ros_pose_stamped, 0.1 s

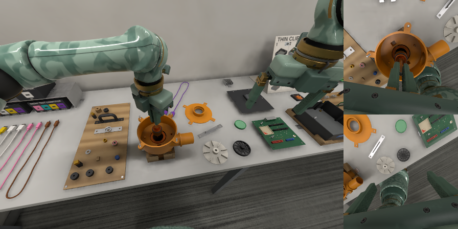R 419 -267 1057, 0 0 -100, -17 -98 0, 110. L 443 52 974, 0 -1 -100, -62 -78 1, 7. Base. Head 0 48. Camera 180 0 1290, 67 0 -74, 0 -100 0
right_pose: {position: {x: 0.4190, y: -0.2670, z: 1.0572}, orientation: {x: 0.996, y: -0.087, z: -0.002, w: 0.002}}
right_gripper: {position: 0.1100}
left_pose: {position: {x: 0.4430, y: 0.0521, z: 0.9744}, orientation: {x: 0.944, y: -0.330, z: -0.001, w: 0.005}}
left_gripper: {position: 0.0074}
base: {forward: 0.0000, left: 0.0000, turn_left: 0.000}
head: {pan: -0.001, tilt: 0.836}

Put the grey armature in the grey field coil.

right_pose: {position: {x: 0.4188, y: -0.2672, z: 1.0572}, orientation: {x: 0.996, y: -0.087, z: -0.002, w: 0.002}}
left_pose: {position: {x: 0.4424, y: 0.0518, z: 0.9539}, orientation: {x: 0.944, y: -0.330, z: -0.001, w: 0.005}}
left_gripper: {position: 0.0000}
base: {forward: 0.0001, left: 0.0000, turn_left: 0.000}
